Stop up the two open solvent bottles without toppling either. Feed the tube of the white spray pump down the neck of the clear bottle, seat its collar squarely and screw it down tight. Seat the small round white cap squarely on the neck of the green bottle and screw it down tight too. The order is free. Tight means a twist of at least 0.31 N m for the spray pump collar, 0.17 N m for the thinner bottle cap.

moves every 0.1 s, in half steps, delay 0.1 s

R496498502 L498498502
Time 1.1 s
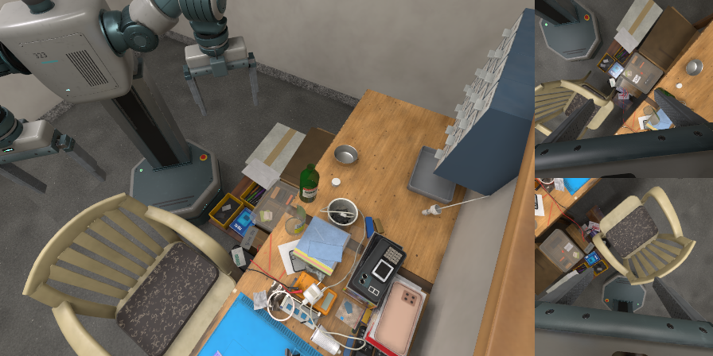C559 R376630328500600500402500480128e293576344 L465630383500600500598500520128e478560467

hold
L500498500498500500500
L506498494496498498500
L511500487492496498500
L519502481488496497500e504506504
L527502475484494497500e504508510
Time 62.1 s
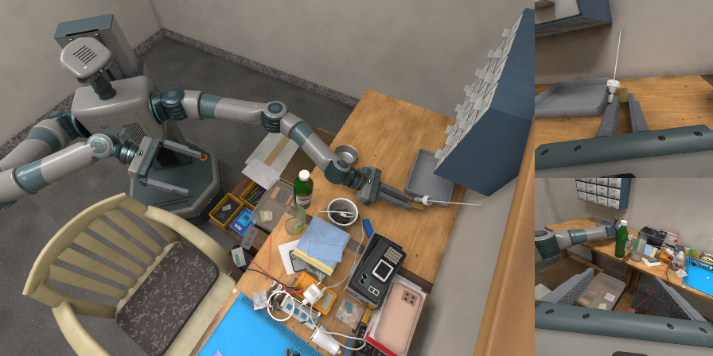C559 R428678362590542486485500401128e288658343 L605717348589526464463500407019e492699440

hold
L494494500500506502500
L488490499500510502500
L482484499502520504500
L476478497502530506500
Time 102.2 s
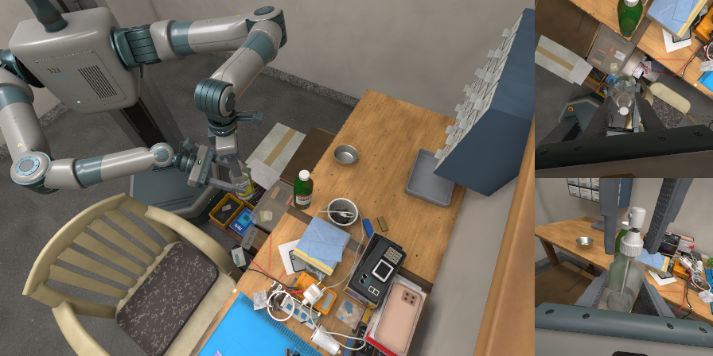C559 R470688359590542486485500401064e326650351 L464668360500600500530500405049e490611440

hold
hold
hold
L496496500500500500460
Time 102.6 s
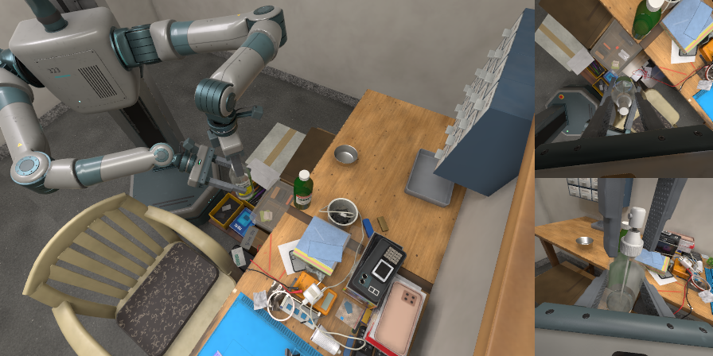C559 R470688359589542486485500401064e326650351 L464668360500600500534500406049e490611440

L496496500500500500460
L498496500500500500460
L498498502500500500490
L498498502500500500490
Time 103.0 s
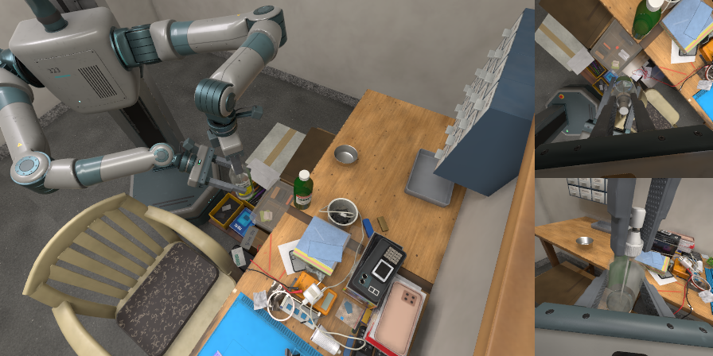C559 R470688359589543486485500401064e326650351 L464668360500600500534500406031e490610440

L498498502500500500490
hold
hold
L498498502500546498500
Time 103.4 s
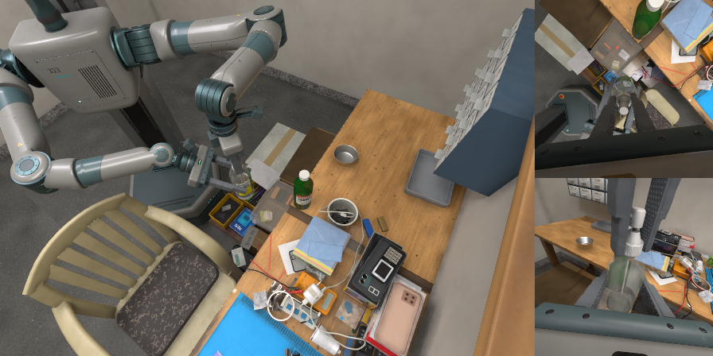C559 R470688359589543486485500401064e326650351 L464668360500600500534500406031e490611440

L498500502500590498500
L498500502500626498500e500504496
L498498500500636500500
L498498502500640500500
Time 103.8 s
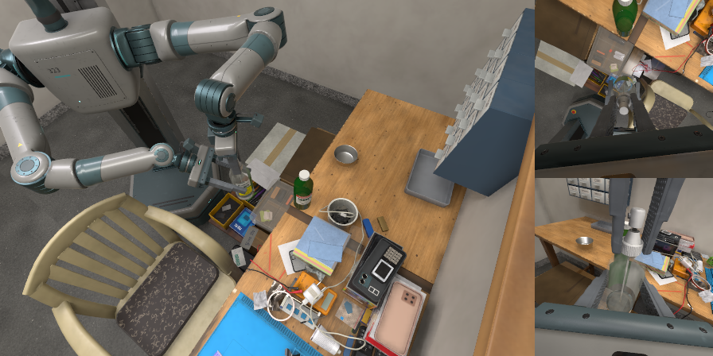C559 R470688359589542486485500401064e326651351 L464668360500600500477500403031e490611440

L498498502500642500500
L498498502500642500500e500504496
L498498500500642500500
L498498500498642500500
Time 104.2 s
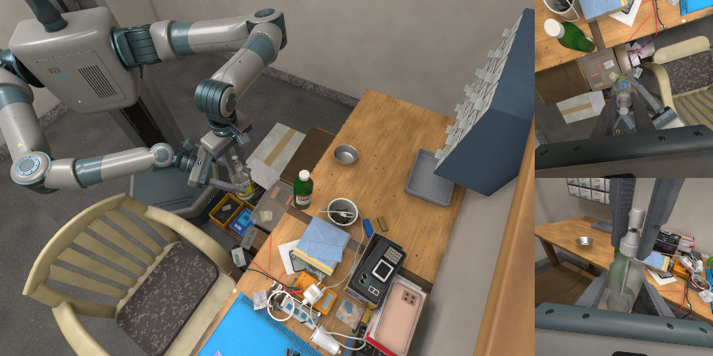C559 R470688359589543486485500401064e326650351 L464668360500600500420500441031e490612440

L496498500498642500500
L496498502498642500500e500506496
L496498502500642498500
L496498500500644498500
